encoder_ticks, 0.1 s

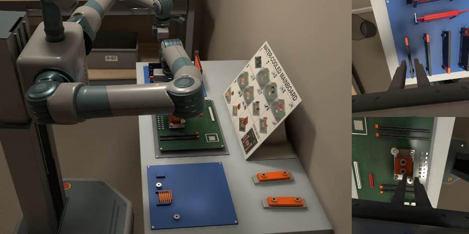R joints 101 12 -94 116 -81 84 -168, 447 36 921, 0 0 -100, -100 -2 0, 21. L joints 114 82 -107 132 97 -93 56, 403 425 923, 0 0 -100, 10 -99 0, 23. Torso joints 617. Base. Camera 444 -1229 1863, 2 79 -61, 100 0 4
3194,2189,983,3370,1124,3007,136,21,3344,2977,835,3548,3154,989,2684,23,617,0,0,2048

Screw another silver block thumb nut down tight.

3197,2188,980,3370,1127,3004,201,21,3344,2977,835,3548,3154,989,2684,23,617,0,0,2048
